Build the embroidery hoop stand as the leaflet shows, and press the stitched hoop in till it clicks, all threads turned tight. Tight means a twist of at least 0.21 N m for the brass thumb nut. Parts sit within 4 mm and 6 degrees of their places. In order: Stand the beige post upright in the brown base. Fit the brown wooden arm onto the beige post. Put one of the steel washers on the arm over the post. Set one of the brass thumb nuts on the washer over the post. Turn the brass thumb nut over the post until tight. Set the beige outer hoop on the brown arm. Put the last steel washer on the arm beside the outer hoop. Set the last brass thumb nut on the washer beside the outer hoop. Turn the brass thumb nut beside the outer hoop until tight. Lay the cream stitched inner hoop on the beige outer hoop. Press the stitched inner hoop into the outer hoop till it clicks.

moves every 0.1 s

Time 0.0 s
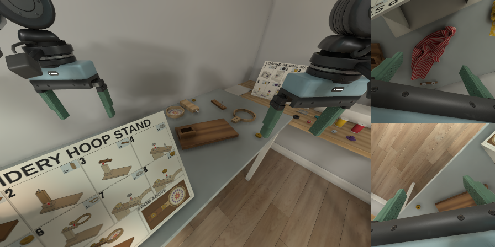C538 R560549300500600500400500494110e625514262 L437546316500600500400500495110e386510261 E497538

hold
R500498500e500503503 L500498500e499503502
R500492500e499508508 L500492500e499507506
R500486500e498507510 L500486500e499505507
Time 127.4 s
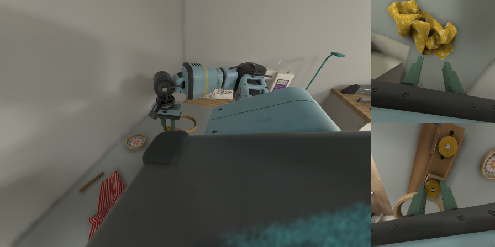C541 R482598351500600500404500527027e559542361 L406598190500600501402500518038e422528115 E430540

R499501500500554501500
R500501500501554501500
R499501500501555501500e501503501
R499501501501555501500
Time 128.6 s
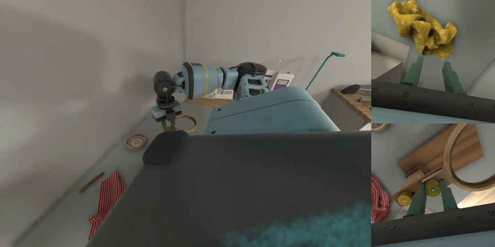C541 R482598351500600500591500541027e559542361 L406598190500600501402500518038e422528115 E430540

R500501501501554500500
R500501500501554501500
R500501500501551501500
R500501500500533500500e500503501
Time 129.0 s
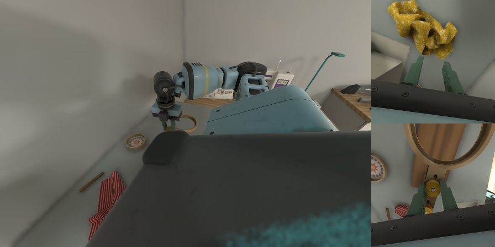C541 R482598351500600501595500468027e559542361 L406598190500600501402500518038e422528115 E430540

hold
R499501500
hold
R500501500500496501511
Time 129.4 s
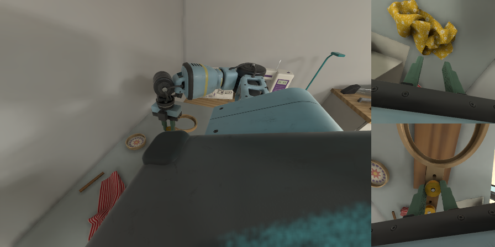C541 R482598351500600501594500465028e559543361 L406598190500600501402500518038e422528115 E430540

R500501500500478500500
R500500500500458500500
R499500500500448500500
R500500500500447500500
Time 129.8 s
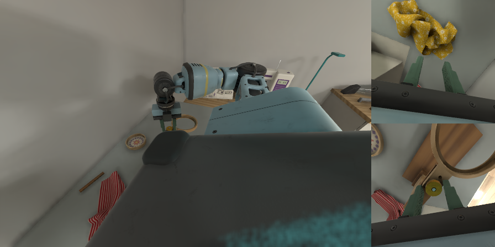C541 R482598351500600501597500525038e559542361 L406598190500600501402500518038e422528115 E430540

R500500500500447500500
R500500500500447500500
R500500500500448500500
R500500500501447499500
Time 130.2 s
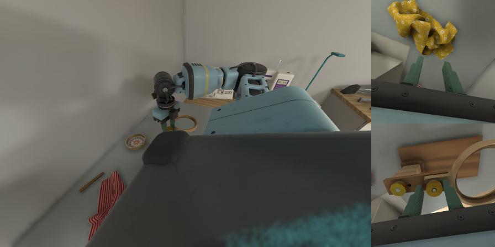C541 R482598351500600501551500586038e559542360 L406598190500600501402500518038e422528115 E430540

R500500500501447499500
R500500500500447500500
R500500500499447500500e501504501
R500500500500447499500
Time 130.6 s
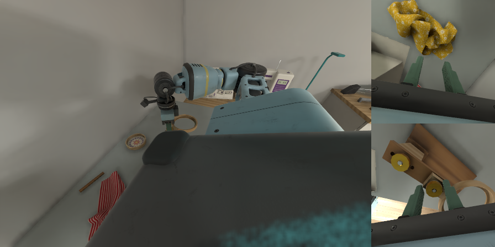C541 R482598351500600501474499596038e559543360 L406598190500600501402500518038e422528115 E430540

R499500500500447500500
R500501500500447499500
R500500500500447499500
R500500500500447499500
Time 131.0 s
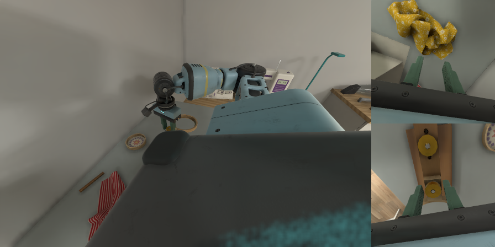C541 R482598351500600501413500549038e559543361 L406598190500600501402500518038e422528115 E430540

R500500500500447500500
R500500500500447500500
R501500500500447499500
R500500500500447499500
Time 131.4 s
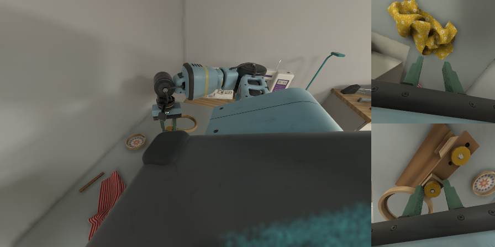C541 R482598351500600501404500472038e559542360 L406598190500600501402500518038e422528115 E430540

R500500500500448499500
R500500500500454500476
R500500500500490500500
R500500500500531500500
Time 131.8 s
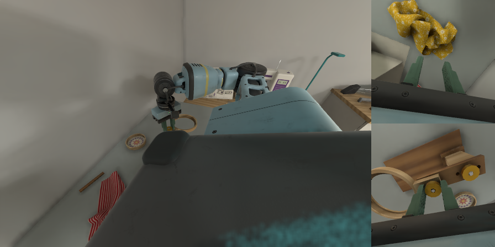C541 R482598351500600501419500441029e559542360 L406598190500600501402500518038e422528115 E430540

R500500500500550500500
R500500500500553501500
R500500500500553501500
R500500500500553501500
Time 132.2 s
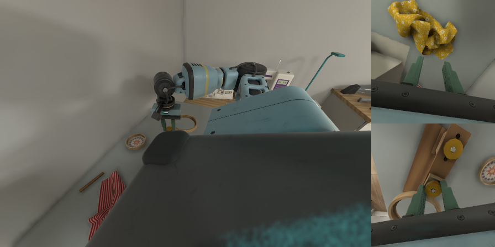C541 R482598351500600501401500515029e559542360 L406598190500600501402500518038e422528115 E430540

R499500500500554501500e500503501
R499500501500554501500
R499500501501553501500
R500500500501553501500
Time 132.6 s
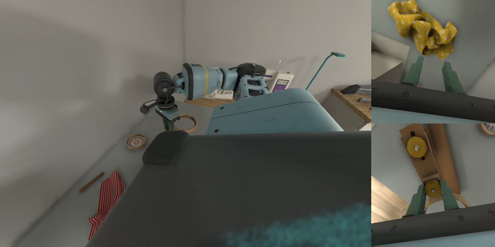C541 R482598351500600500442500581029e559543361 L406598190500600501402500518038e422528115 E430540

R500500500501553501500
R499500500501553501500
R499500501501553501500
R500500501501553501500
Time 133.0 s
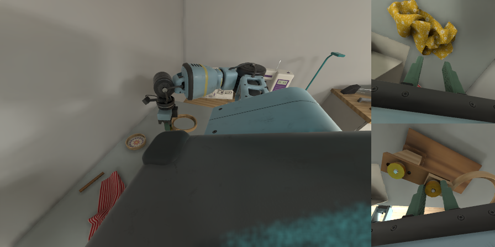C541 R482598351500600500517500599029e559542361 L406598190500600501402500518038e422528115 E430540

R500500501501553501500
R500500501501554500500
R500500501501553500500
R501500500501553500500
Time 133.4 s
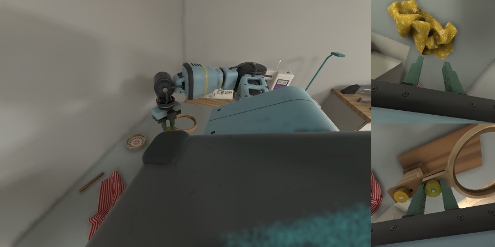C541 R482598351500600500582500557029e559542361 L406598190500600501402500518038e422528115 E430540

R501500500501553500500
R500500500501553500500e499505502
R500500500500553500500
R500500500500549500500
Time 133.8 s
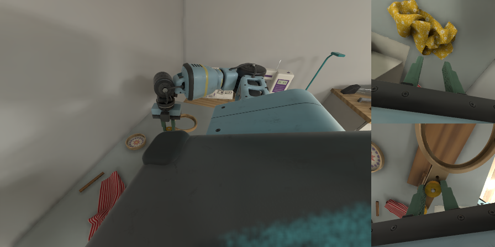C541 R482598351500600501598500482029e559543361 L406598190500600501402500518038e422528115 E430540

R500500500500531500500
R500500500500512500500
hold
hold
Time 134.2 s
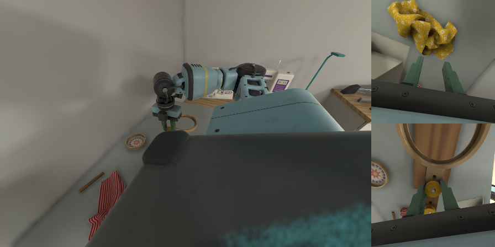C541 R482598351500600501593500464029e559543361 L406598190500600501402500518038e422528115 E430540

R500500500500478500510
R499500500500456500509
R500500500500447500500
R500500500500447500500
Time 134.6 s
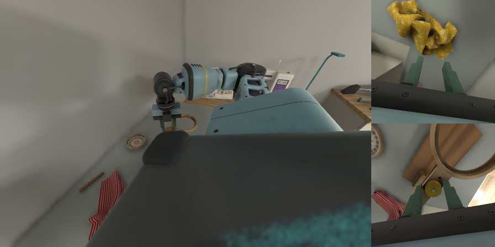C541 R482598351500600501597500525038e559543361 L406598190500600501402500518038e422528115 E430540

R500500500500447500500
R500500500500447500500
R500500500500447499500
R500500500500447499500
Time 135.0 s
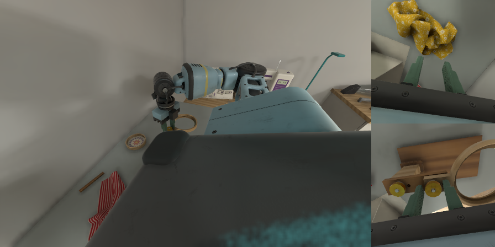C541 R482598351500600501550499586038e559542361 L406598190500600501402500518038e422528115 E430540

R500500500500447500500
R500500500500447500500
R500500500500447500500
R500500500500447499500
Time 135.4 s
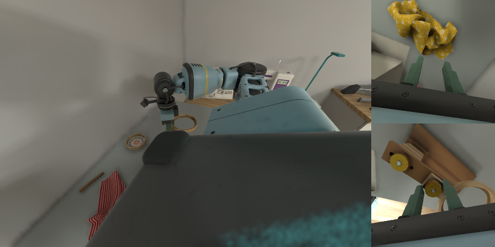C541 R482598351500600501474499596038e559542360 L406598190500600501402500518038e422528115 E430540

R500500500500447499500
R500500500500447500500e500504501
R500500500500447500500
R500500500500447500500
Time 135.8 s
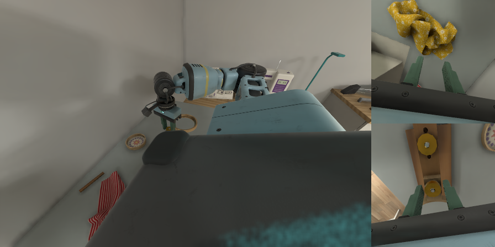C541 R482598351499600501413499549038e559543360 L406598190500600501402500518038e422528115 E430540

R500501499500447499500
R500500500500447499500
R500500500500447499500
R500500500500447499500
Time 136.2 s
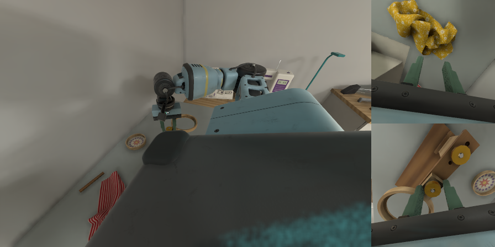C541 R482599351500600501404500473038e559543361 L406598190500600501402500518038e422528115 E430540

R500500500500447499500
R500500500500454500476
R500500500500489500500
R500500500500527500500
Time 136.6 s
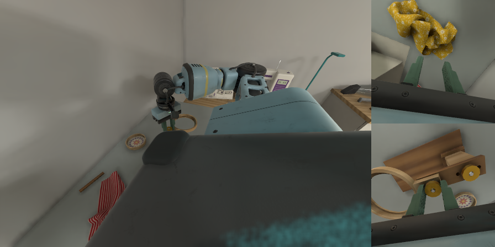C541 R482599351500600501420501440029e559542361 L406598190500600501402500518038e422528115 E430540

R500500500500546500500
R500500500500550501500
R500500500500550501500
R500500500500550501500
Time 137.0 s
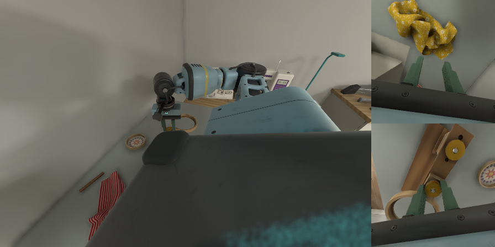C541 R482599351500600501400500509028e559542361 L406598190500600501402500518038e422528115 E430540

R499500500500550501500
R499500500500550501500
R499500500501550501500e501503501
R500500501501550501500
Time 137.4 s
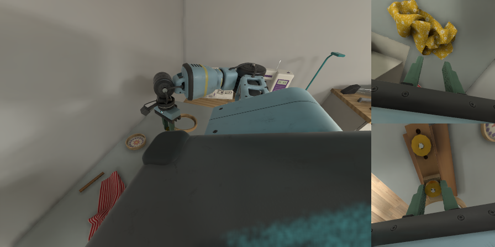C541 R482598350500600500433500575028e559542361 L406598190500600501402500518038e422528115 E430540

R500500501501549501500
R500500501501549501500
R500500500501550501500
R500500501501550501500
